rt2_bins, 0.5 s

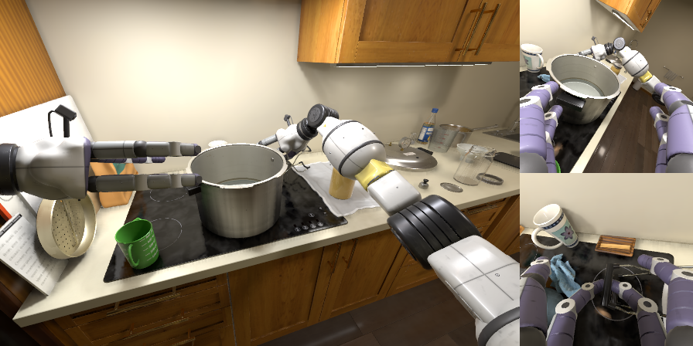R 1080 95 1015, 41 60 -69, 67 -71 -21, 187, tips 29 -132 230, 29 81 235, -29 11 233, -29 -11 232. L 562 284 1213, 68 -67 -29, -56 -73 39, 202, tips 29 117 235, 29 -117 234, -29 -117 234, -29 117 234. Camera 161 13 1443, 86 12 -49, 14 -99 0

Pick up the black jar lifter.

0 131 124 139 124 126 124 19 128 128 128 128 128 128 128 128 128 128 128 128 128 128 128 128 128 128 0 128 128 128 128 128 128 128 128 128 128 128 128
